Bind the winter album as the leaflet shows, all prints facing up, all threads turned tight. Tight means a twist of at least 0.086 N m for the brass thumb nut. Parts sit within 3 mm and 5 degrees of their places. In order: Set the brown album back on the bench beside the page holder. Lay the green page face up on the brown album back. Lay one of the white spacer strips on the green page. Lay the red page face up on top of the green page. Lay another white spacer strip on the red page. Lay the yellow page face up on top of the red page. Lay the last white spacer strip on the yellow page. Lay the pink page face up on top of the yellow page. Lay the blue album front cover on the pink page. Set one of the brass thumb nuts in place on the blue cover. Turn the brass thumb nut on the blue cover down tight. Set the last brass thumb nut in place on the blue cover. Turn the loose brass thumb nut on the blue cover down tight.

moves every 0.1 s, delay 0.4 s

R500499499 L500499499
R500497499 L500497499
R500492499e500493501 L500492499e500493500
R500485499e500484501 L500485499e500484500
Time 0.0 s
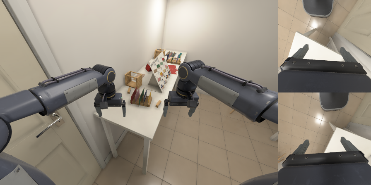C538 R545602339500600500400500500110e576540267 L466608344500600500400500501110e429540275

R500478499e500478500 L500478499e500478500
R500474499e500478500 L500474499e500478500
R500472499e500479500 L500472499e500479500
R500476499e500479500 L500476499e500479500
R499479499e500479501 L500478499e500479500
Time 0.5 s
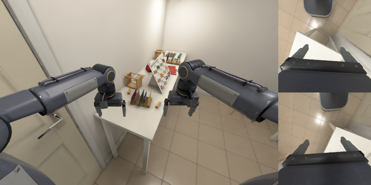C538 R545601339500600500400500500110e576540267 L466607344500600500400500501110e429540275

R499480499e500479501 L500479499e500479500
R500480499e500479500 L500480499e500480500
R500479499e500479500 L500479499e500479500
R500478498e500478500 L500479499e500479500
R500480498e500479500 L499480499e500479500
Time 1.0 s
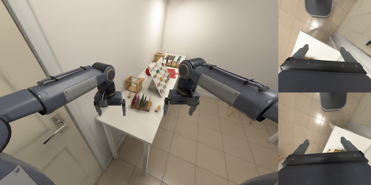C538 R545600339500600500400500500110e576540267 L466606344500600500400500501110e429540275

R500480499e500479501 L499480499e500479500
R500483499e500479501 L500483498e500479501
R500490499e500485501 L500490498e500485501
L500496499
R500499499
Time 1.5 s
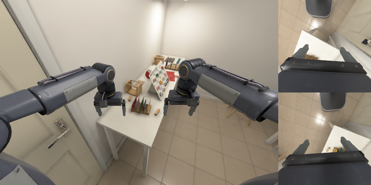C538 R545600339500600500400500500110e576541266 L466606344500600500400500501110e429541275

hold
hold
hold
B500499501
B501495504
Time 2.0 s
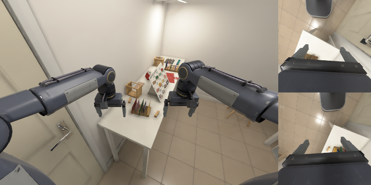C538 R545602339500600500400500501110e576540267 L466608344500600500400500501110e429540275

B501490508
B502484513
B503478517
B504472522
B504466526
B505461531
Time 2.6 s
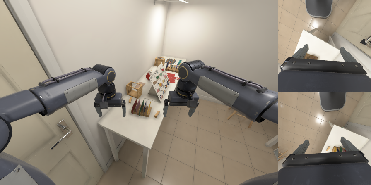C538 R546602339500600500400500500110e575540266 L466608344500600500400500501110e429540276

B506456535
B507452538
B507448541
B508444545
B510438549
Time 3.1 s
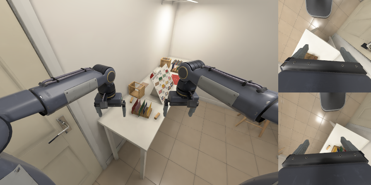C538 R546602339500600500400500500110e574540266 L466608344500600500400500501110e428540276

B510436550
B510433552
B511431555
B512429557
B512428557
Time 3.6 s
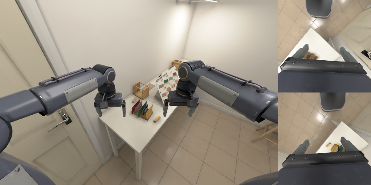C538 R545602339500600500400500500110e573540265 L466608344500600500400500501110e427540277

B512425560
B512426558
B512425559
B512426558
B512425560
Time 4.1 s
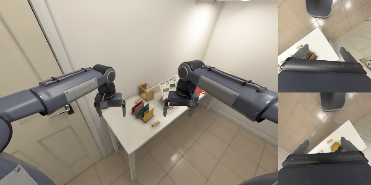C538 R545602339500600500400500500110e573540265 L466608344500600500400500501110e426540277

B512427559
B511428557
B511432554
B511433553
B510436551
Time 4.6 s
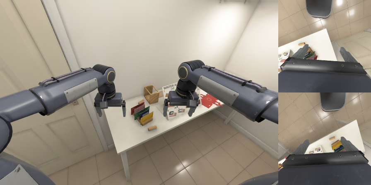C538 R545602339500600500400500500110e576540267 L466608344500600500400500501110e429540276

B509438549
B508443545
B508448541
B507452539
B506456535
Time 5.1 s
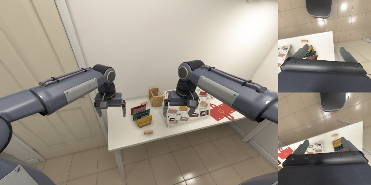C538 R545602339500600500400500500110e573540265 L466608344500600500400500501110e426540276

B505461531
B505465527
B504472522
B503478517
B502483513
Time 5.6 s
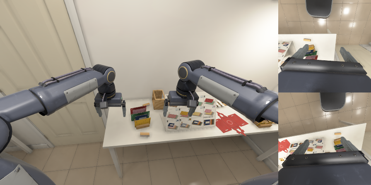C538 R545602339500600500400500500110e575540267 L466608344500600500400500501110e429540275

B501489509
hold
hold
hold
hold
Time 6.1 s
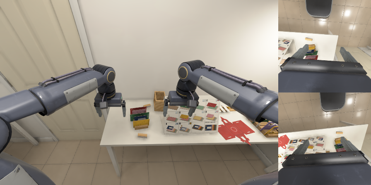C538 R545602339500600500400500500110e575540266 L466608344500600500400500501110e428540275

hold
hold
B505499507
B515497521
B527495539
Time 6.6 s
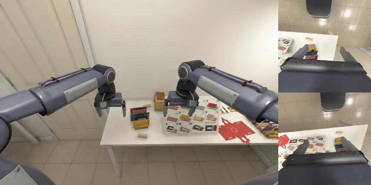C538 R545602339500600500400500500110e576540267 L466608344500600500400500501110e429540275

B536494553
B544493564
B547493568
B547493568
B543494562
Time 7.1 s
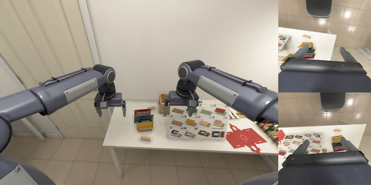C538 R545602339500600500400500500110e576540264 L466608344500600500400500501110e429540276

B534495550
B523496534
B511498517
hold
hold
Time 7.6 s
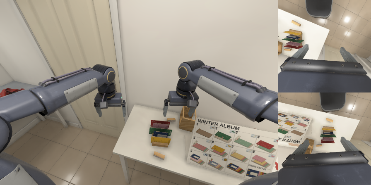C538 R545602339500600499400500500110e576540263 L466608344500600500400500501110e429540274

hold
hold
hold
hold
hold
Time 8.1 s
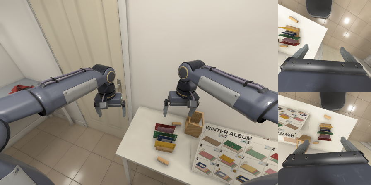C538 R545601339500600500400500500110e576540267 L466608344500600500400500501110e429540275

R518506505501493500460 L499501502501506500500
R537514513502485501460 L498503505503513500500
R550519519502480502460 L497505510505521501500
R555520520502478502500 L496507512507528501500
R557521521502477501460 L495508513507530501500
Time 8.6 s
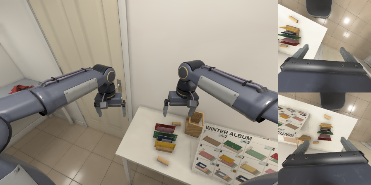C538 R546602339500600500400500499110e576540267 L466608344500600500400500501110e429540275

R559522521503476501460 L494507513507531501500
R558522521503476501460 L495507514507531501500
R558521521503476501460 L495507514507531501500
R557522521503477501500 L496507513507530501500
R558524521503477501500 L496507513507531501500
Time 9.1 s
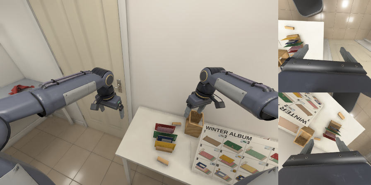C538 R573612350496600502407497462070e579542270 L464612350501600510410496544110e428541276

R554527519503477501500 L496507513507531501500
R551531519503478501500 L496507513507531501500
R548538518503479501500 L496507512507531501500
R542543516502482501500 L496507512507530501500
R537550514502484501500 L496507512507531500500
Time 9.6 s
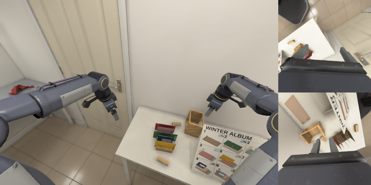C538 R604625361492600504431497428030e587550283 L462616358508598520448487584110e425542276

R530555513502487501500 L496507512507531500500
R522559510502490500500 L495507512507531501500
R514560507501493500500 L496508512507531501500
R506555504501495500500 L496507511507531501500
R501548502 L495507511507531501500
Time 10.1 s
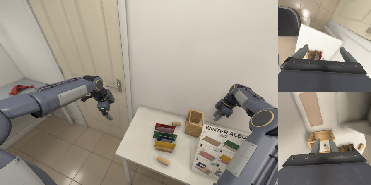C538 R626645369488599504457498410030e599568298 L460619364518595524496476597110e421544279

R499534500 L495507511508531501500
R498520499 L495508511507531500500
R499508499 L496509510507531500500
R499502499 L497511510507530501500
L499514510507527501500
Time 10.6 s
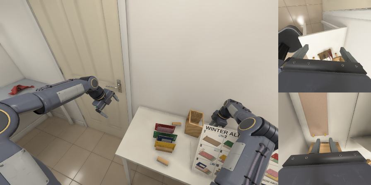C538 R633677372486599504468499405030e606588306 L458624372531593521553465577110e416549286

L501516509506524501500
L503517507504516500500
L505516504502509500500
L503510501
hold
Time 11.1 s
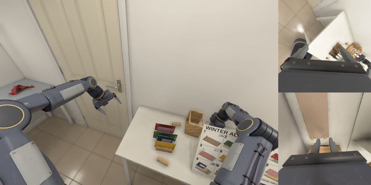C538 R633681372486599504468500405030e607590307 L457629377539591514582459539110e411557296

hold
hold
hold
hold
R499498499 L499499498
R498498498
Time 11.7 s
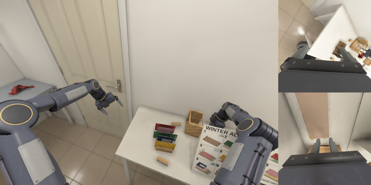C538 R633681372486599504468500405030e607590307 L459636380541591511587458524110e410562301

L499499498
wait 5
R497507500
R495516500
R495520500500500499500
R497517500
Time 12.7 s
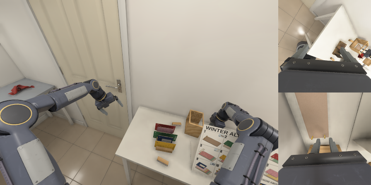C538 R633681372486599504468500405030e607590306 L459636379541591511587458524110e410562301

R498512500
R498508499
R499503499
hold
hold
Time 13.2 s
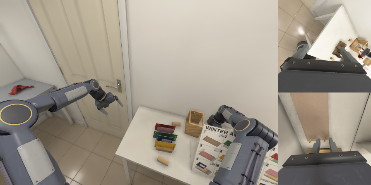C538 R631689372487599504468500405030e607593308 L459636379541591511587458524110e410562301

R499499499500500500470
hold
hold
hold
hold
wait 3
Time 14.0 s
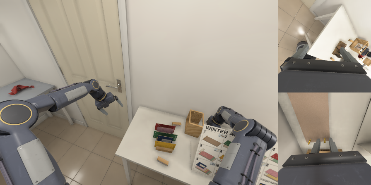C538 R631690373487599504468500405022e607595308 L459636379541591511587458524110e410562301

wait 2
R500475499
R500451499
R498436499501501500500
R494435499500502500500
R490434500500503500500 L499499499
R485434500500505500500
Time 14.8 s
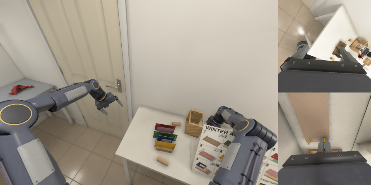C538 R631688372487599504468500405003e607593308 L459636379541591511587458524110e409562301

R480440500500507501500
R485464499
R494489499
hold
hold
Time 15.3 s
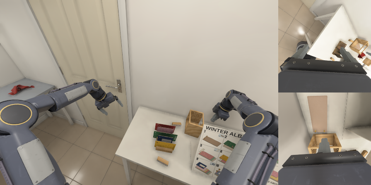C538 R628654373488599506464501407000e601574301 L459636379541591511587458524110e410562301

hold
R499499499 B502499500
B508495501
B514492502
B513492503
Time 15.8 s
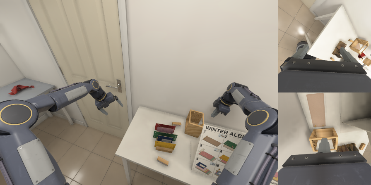C538 R624645373487599506460500408000e599570300 L459636379541591511587458524110e410562301

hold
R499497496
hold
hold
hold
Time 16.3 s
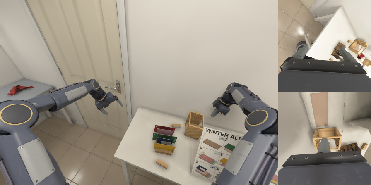C538 R624645373487599506460500408000e599570300 L459636379541591511587458524110e410562301

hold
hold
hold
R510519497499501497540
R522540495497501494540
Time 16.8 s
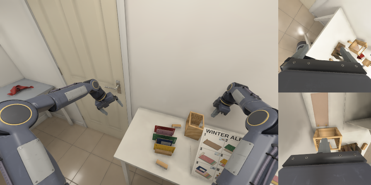C538 R624645373487599506460500408000e599570300 L459636379541591511587458524110e410562301

R529553493496501493540
R529555493497501493540
R523553493498502494540
R514546495499501496540
R507533498500500497540
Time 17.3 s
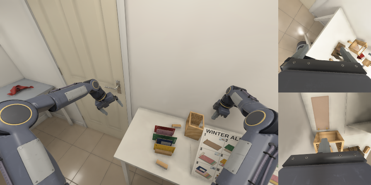C538 R627650372490599505459500409000e601574302 L459635379541591511587458524110e410562301

R502522499500500499540
R500509499500500500530
R499502499
hold
hold
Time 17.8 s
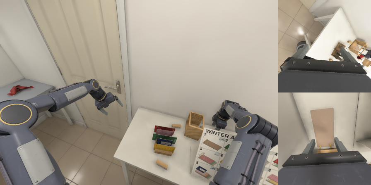C538 R639677370499600500458500409066e604587307 L459636379541591511587458524110e410562301

hold
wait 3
R500511499
R500522499
R500526498500500499500
R500521499
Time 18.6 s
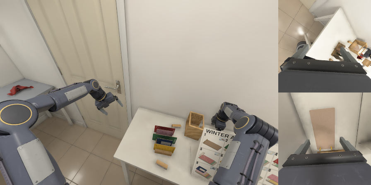C538 R639681370500600500458500409104e605588308 L459636379541591511587458524110e410562301

R499516499
R500509499
R500504499
hold
R499500499500500500475
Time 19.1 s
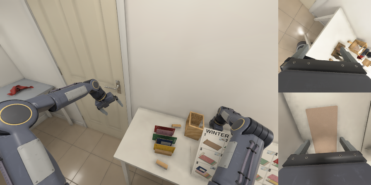C538 R639692370500600500458500409104e605594310 L459636379541591511587458524110e410562301

hold
hold
hold
hold
hold
hold
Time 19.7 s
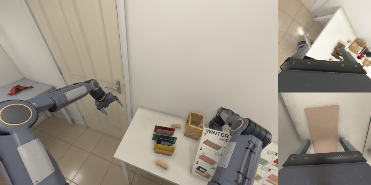C538 R639694370500600500458500409099e606596310 L459636379541591511587458524110e410562301

hold
R500477499
R500453499
R499436499
R497432499
R494432499
R488433499
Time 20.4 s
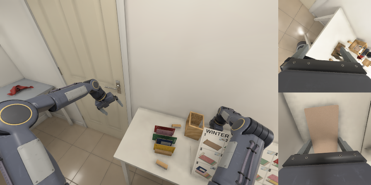C538 R639688370501600500458500409089e605594310 L459636379541591511587458524110e409562301

R470445497500502500500
R452461496500503500500
R440479496500503500500
R435491496500504501500
R433499496500504501500
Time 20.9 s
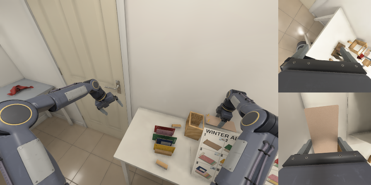C538 R637657370500600500458500409089e601576303 L459636379541591511587458524110e410562301

R432500496500505500500
R431499496500507500500
R432499496500510501500
R431499495500513501500
R433499495500516500500
